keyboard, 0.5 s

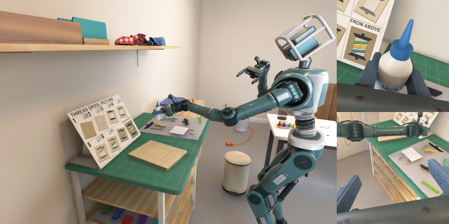R 522 202 1358, -77 40 -49, -62 -29 73, 110. L -90 402 1239, -96 26 12, 12 0 99, 38. Base. Camera 550, 0 31 95, 100 0 0

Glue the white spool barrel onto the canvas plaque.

L> x10 B 10 10 1.7
